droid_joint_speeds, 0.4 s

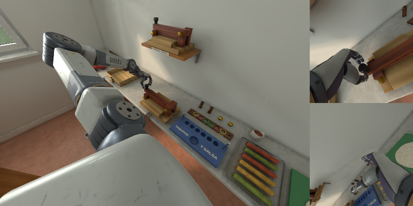R joints 19 30 5 130 -119 68 -89, 521 -163 368, 26 96 -9, 92 -27 -27, 96, tips 15 -12 123, 21 106 124, 4 106 125, -13 107 122, -28 104 102. L joints 52 114 -85 92 125 -23 -25, 328 689 148, 3 -3 -100, -96 -27 -2, 45, tips 15 -17 124, 24 -76 126, 7 -76 125, -10 -40 66, -22 -39 59. Torso joints 781. Base. Head 63 46. Camera 87 71 633, 31 62 -72, 89 -45 0

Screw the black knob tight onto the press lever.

[0.00, 0.00, 0.00, 0.00, 0.00, 0.00, 0.00, 0.00, 0.000, 0.000, 0.000, 0.000, 0.000, 0.000, 0.000, 0.000, 0.000, 0.000, 0.000, 0.000, 0.000, 0.000, 0.000, -0.93, 0.13, 0.48, 0.24, -1.06, 0.48, 1.84, 0.53, 0.000, 0.000, 0.000, 0.000, 0.000, 0.000, 0.000, 0.000, 0.000, 0.000, 0.000, 0.000, 0.000, 0.000, 0.000, 0.000, 0.000, 0.000, 0.000, 0.00, 0.00]
